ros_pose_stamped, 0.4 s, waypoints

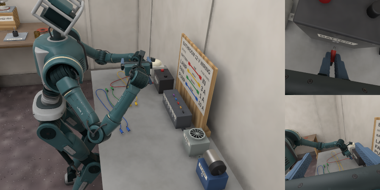R 389 -222 412, 12 99 -7, 99 -11 5, 110. L 569 146 57, 43 -2 -90, 1 -100 3, 11. Base. Camera 167 -1312 957, 19 81 -56, 98 -21 3
right_pose: {position: {x: 0.3893, y: -0.2222, z: 0.4116}, orientation: {x: -0.536, y: -0.499, z: -0.520, w: 0.440}}
right_gripper: {position: 0.1100}
left_pose: {position: {x: 0.5686, y: 0.1458, z: 0.0572}, orientation: {x: 0.976, y: 0.008, z: 0.219, w: 0.011}}
left_gripper: {position: 0.0115}
base: {forward: 0.0000, left: 0.0000, turn_left: 0.000}

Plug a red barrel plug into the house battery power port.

left_pose: {position: {x: 0.5746, y: 0.1464, z: 0.0543}, orientation: {x: 0.976, y: 0.008, z: 0.219, w: 0.011}}
left_gripper: {position: 0.0000}
